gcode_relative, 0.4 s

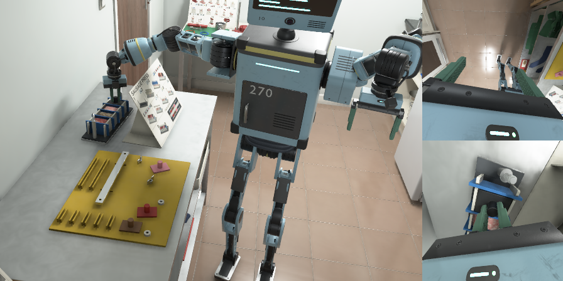R -36 -798 101, 0 0 -100, -60 80 0, 20. L 479 354 506, 0 0 -100, 0 -100 0, 110. Base. Camera 1676 225 1130, -81 -24 -54, -33 94 7

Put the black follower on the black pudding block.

T1 G91 G1 X-0.2 Y0.1 Z-1.1 A0.0 B0.0 C0.0 S35.5
